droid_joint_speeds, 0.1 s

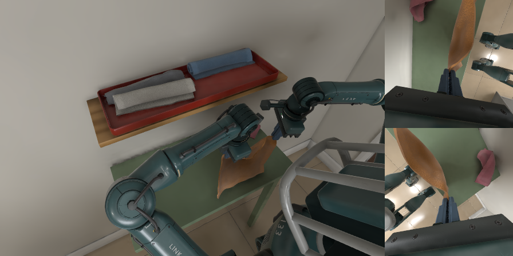R joints 135 43 -99 115 -59 91 4, 365 -143 253, 16 4 -99, 91 -40 13, 3. L joints 131 26 -95 108 117 -86 -11, 378 41 251, 23 -6 -97, -97 3 -23, 3. Torso joints 249. Base. Camera 53 316 836, 60 -29 -75, -44 -90 -1

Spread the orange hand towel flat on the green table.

[0.00, -0.38, 0.21, -0.24, 0.08, 0.12, -0.41, 0.97, 0.13, 0.35, 0.12, 0.11, 0.14, -0.28, -0.10, 0.97, 0.000, 0.000, 0.000, 0.00]
